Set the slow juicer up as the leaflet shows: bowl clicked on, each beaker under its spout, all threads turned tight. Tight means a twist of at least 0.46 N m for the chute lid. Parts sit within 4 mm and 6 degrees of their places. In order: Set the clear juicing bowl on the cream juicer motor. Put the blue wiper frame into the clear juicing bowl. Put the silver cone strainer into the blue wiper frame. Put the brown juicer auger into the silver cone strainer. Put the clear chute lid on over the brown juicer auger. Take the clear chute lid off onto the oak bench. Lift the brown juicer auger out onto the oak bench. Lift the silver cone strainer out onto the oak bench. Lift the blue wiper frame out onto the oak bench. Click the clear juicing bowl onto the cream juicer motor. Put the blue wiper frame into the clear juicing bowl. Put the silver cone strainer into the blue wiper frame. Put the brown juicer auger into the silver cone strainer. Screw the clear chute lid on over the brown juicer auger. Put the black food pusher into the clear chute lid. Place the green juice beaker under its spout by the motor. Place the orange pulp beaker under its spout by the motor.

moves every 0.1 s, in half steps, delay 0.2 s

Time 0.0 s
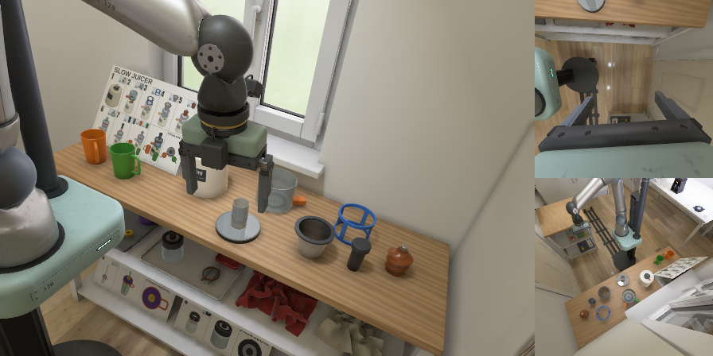C533 R497587366510599505594492467110e405508384

hold
R500506500
R500520500e500518500
R500536500e500536500
R500546500e500544500
R500550500e502542501
R500544500e502540501
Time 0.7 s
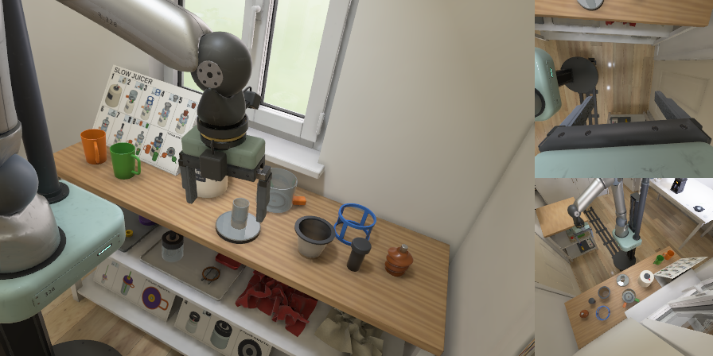C533 R497593366510599505594492467110e406512384

R500538500e500540500
R500534500e498540499
R500522500e496536499
hold
hold
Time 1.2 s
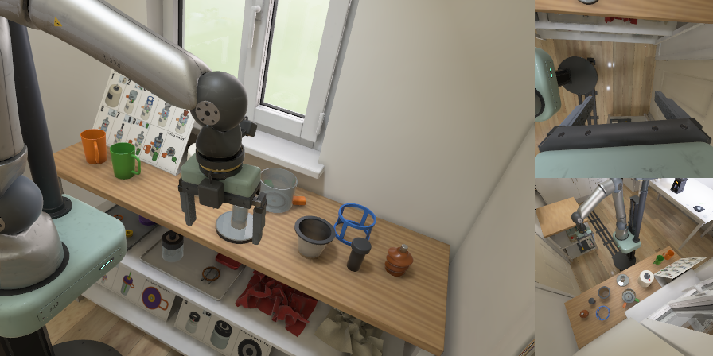C533 R497604366510599505594492467110e406523384

hold
hold
hold
R507510527
R515520558
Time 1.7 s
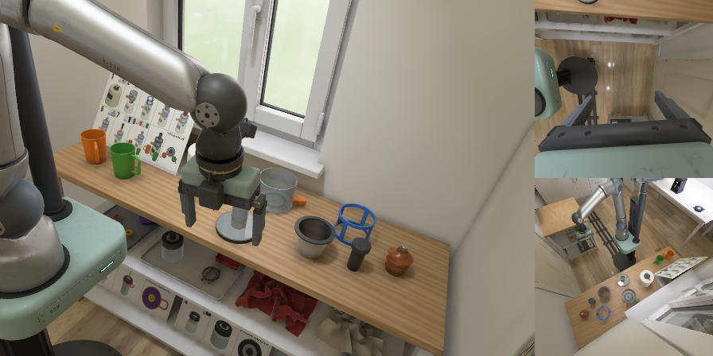C533 R497604366510599505594492467110e405525384

R522528581499498502500
R525532590499494502497
R527534597499492502500
R527534599499494502496
R527534599499494502500
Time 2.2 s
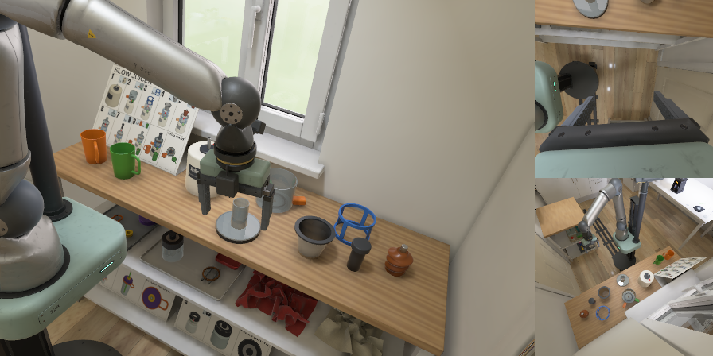C533 R502611385508600505595493470107e409526386

R527534599499492502495
R526534596499490502500
R526534596498492499496
R527534597498492499500
R525534598499492502495e550522543
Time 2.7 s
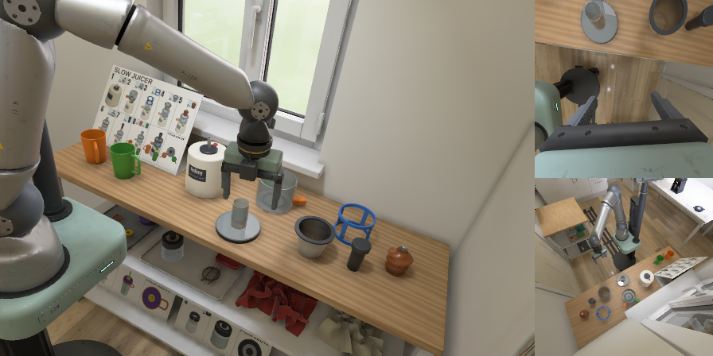C533 R509621412506600504597495477094e422529392

R526534596499492502500e551526547
R525534598499492502496
R527534597499492502500
R527534597499492502496
R525534598499492502500
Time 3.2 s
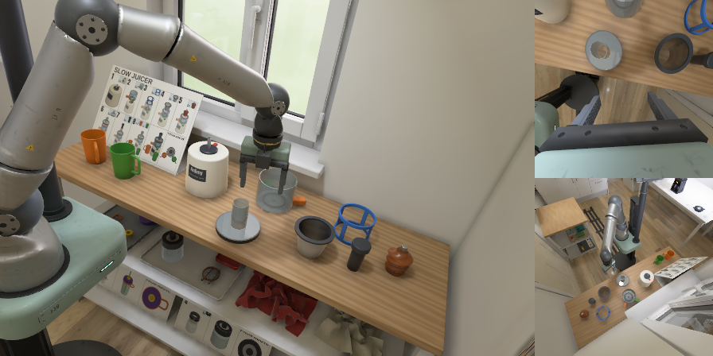C533 R516629437504600503599497484085e436536404

R526536596499492502500
R526536596498492501500
R527536597498492499500
R526536596500492500500
R526538596499492502497
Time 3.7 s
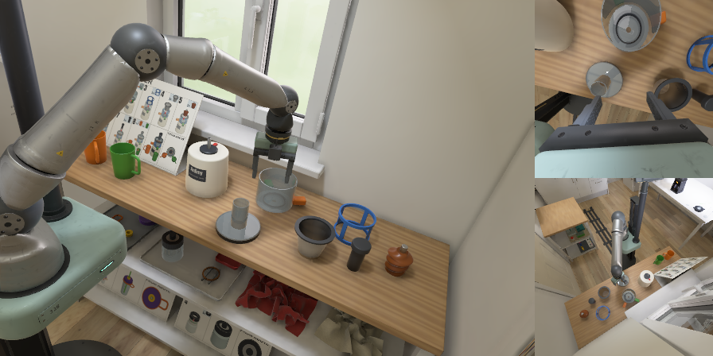C533 R524640467501600501600499492081e450550419

R527540597499494502500
R527540592500496500500
R520536578
R517528561501498498500
R509516534
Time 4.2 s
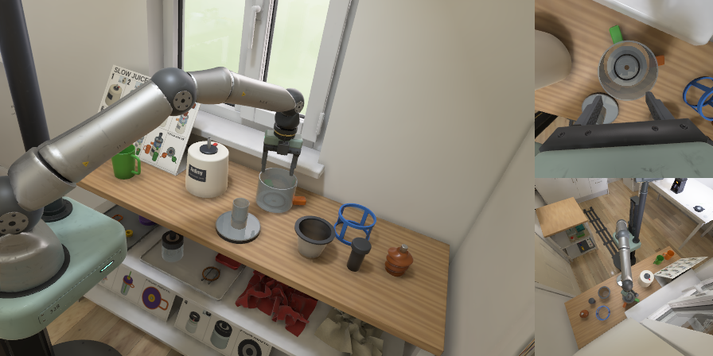C533 R531650493500600500600500498078e461573436

R505506512
hold
R500502500
hold
hold
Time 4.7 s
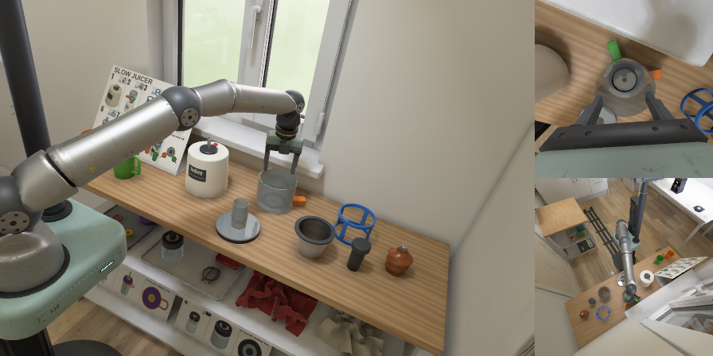C533 R533653499500600500600500499078e464584442

hold
R504520499
R506540500
R504546499
R500538500
R500524500
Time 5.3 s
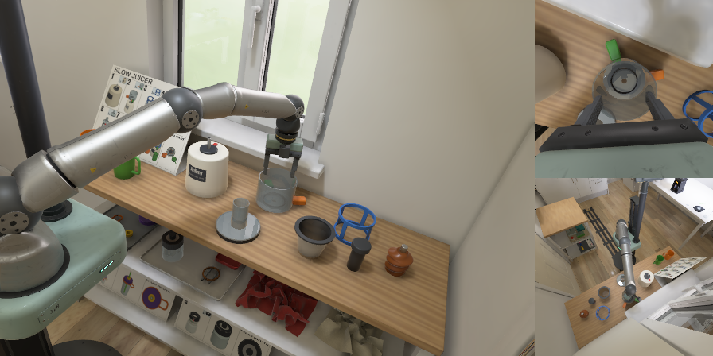C533 R533658499500600500600500499078e464586442

R500508500500500500532
R500498500
R500496500
hold
hold
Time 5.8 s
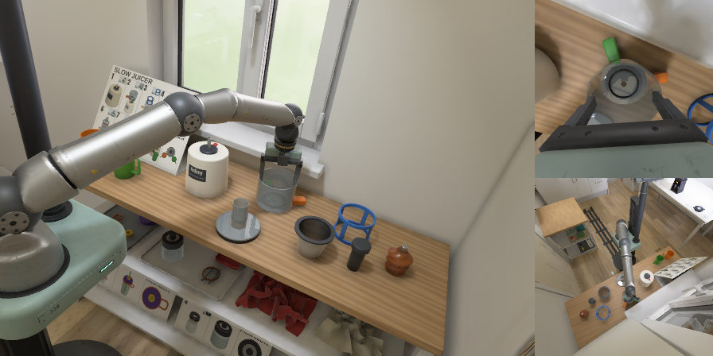C533 R534663499500600500600500499102e465588442

hold
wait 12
R497470495500494500500
R492440490500484500500
R488430484500466500500
R485438479500450500500
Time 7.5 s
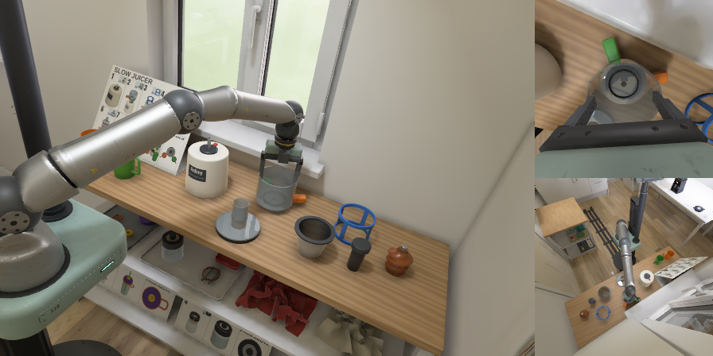C533 R533659498500600500600500502102e464586442

R483446479500444500500
R482450481500444500500
R481454486500442500500
R480454488500442500500
R480454490500444500500
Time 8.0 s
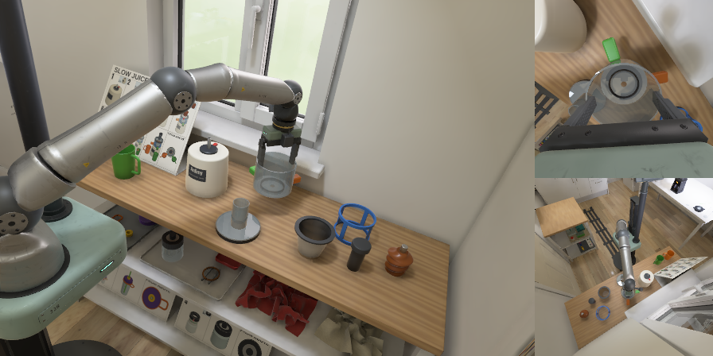C533 R529643493500600500587500549102e461572436

R479454494500444500500
R478452498500442500500
R478454498500442500500
R475456501499444502500
R472458505499444502500
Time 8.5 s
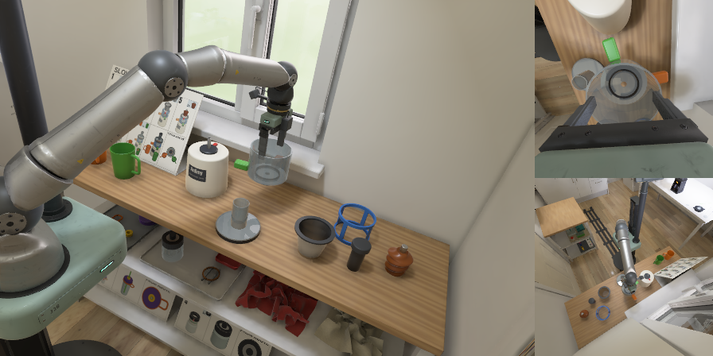C533 R523632491500600500552500585102e457563430

R471460509502442501500
R471460509502442501500
R468462512500444500500
R465464513500444500500
R463466515500442500500
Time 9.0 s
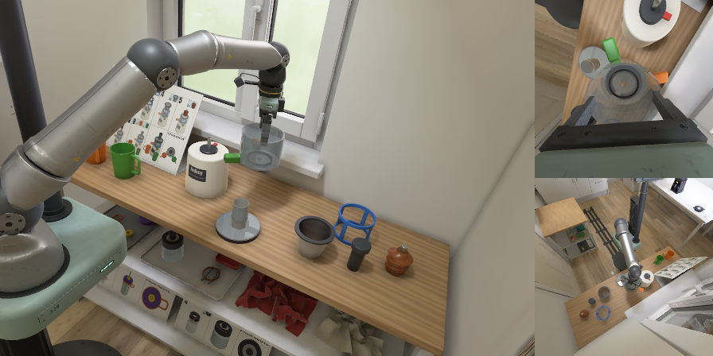C533 R515620493500600500493500600102e454557427

R463470515500442500500
R460474518500444500500
R458478518500444500500e494490492
R457482519500442500500e494492492
R457484519500442500500
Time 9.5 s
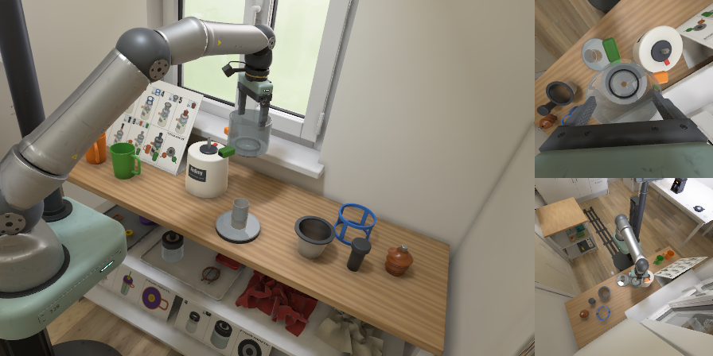C533 R504612498500600500441500581102e450553425

R454490523499444502500
R454496523501444502500
R455500521502442501500
R455500521500442500500
R449506526500444500500
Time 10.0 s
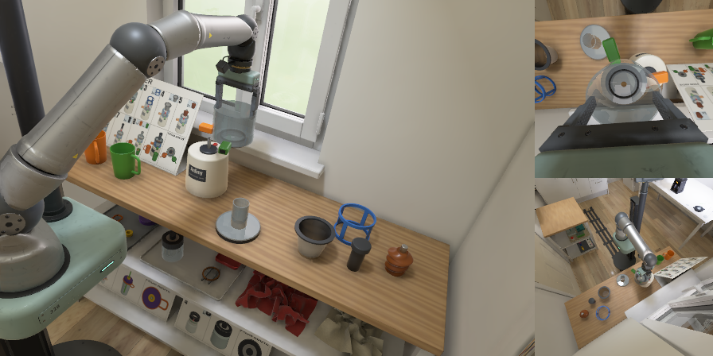C533 R492609503500600500407500536102e448551424

R446512529500446500500
R445514526500460500500
R448516525499476502500
R467508516500488500500
R488502505
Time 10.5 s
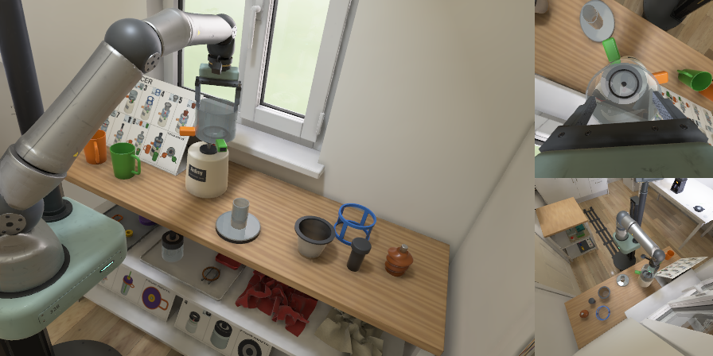C533 R477613510500600500401500490102e445549426

hold
hold
R500498500
hold
hold
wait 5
